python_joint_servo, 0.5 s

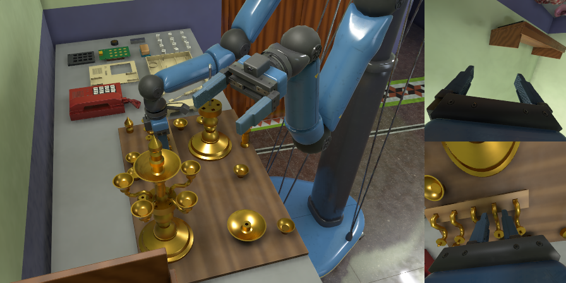R joints -22 35 55 2 -95 22, 575 -7 61, -8 0 -100, 0 100 0, 30. L joints 30 24 141 0 -84 0, 530 476 538, 85 49 -17, -50 87 0, 90. Torso joints 714. Base. Camera 690 999 955, -20 -72 -66, -96 27 0
right.servo_j([-0.385, 0.605, 0.968, 0.032, -1.651, 0.390])
right.gripper.move(0.030)
left.servo_j([0.526, 0.413, 2.461, 0.004, -1.472, 0.001])
left.gripper.move(0.090)
torso.move(0.714)
base.move(0.000, 0.000, 0.000)

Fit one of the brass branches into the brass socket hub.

right.servo_j([-0.386, 0.613, 0.924, 0.032, -1.617, 0.384])
right.gripper.move(0.000)
